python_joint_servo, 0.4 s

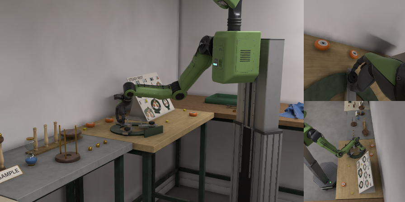R joints 12 37 85 -92 80, 461 -512 37, 0 0 -100, 6 -100 0, 22, tips 8 22 125, 23 72 126, 7 45 70, -10 41 62. Torso joints 812. Base. Camera 1033 1471 537, -35 -92 -18, -93 36 1
arm.servo_j([0.215, 0.649, 1.476, -1.610, 1.392])
arm.gripper.move(0.022)
arm.move_thumb(0.008, 0.022, 0.125)
arm.move_index(0.023, 0.072, 0.126)
arm.move_middle(0.007, 0.045, 0.070)
arm.move_ring(-0.010, 0.041, 0.062)
torso.move(0.812)
base.move(0.000, 0.000, 0.000)

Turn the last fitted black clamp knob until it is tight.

arm.gripper.move(0.000)
arm.move_thumb(0.006, 0.042, 0.124)
arm.move_index(0.026, 0.052, 0.122)
arm.move_middle(0.007, 0.045, 0.069)
